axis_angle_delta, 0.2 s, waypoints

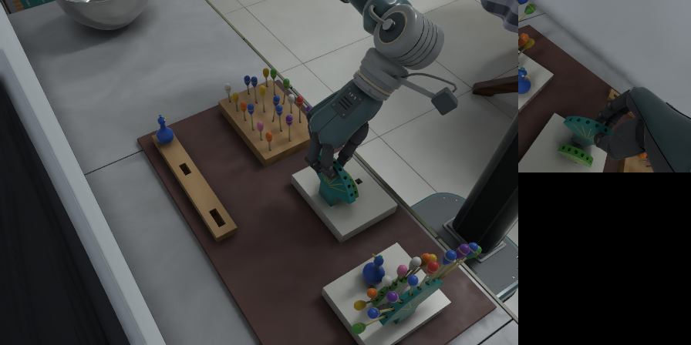R 558 -38 1000, 2 0 -100, 100 -2 2, 7, tips 15 35 124, 25 57 125, 6 57 125, -10 42 56, -22 42 51. Base. Camera 905 301 1585, -32 -52 -79, -85 53 0

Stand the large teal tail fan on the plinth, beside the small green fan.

position: 0.0 -0.1 -0.8; gripper: 0.0; thumb: 0.3 2.0 -0.8; index: -0.3 -1.1 -0.5; middle: -0.1 -0.9 -0.5; ring: 0.0 0.0 0.0; little: 0.1 -0.1 0.1
base: 0.0 0.0 0.0
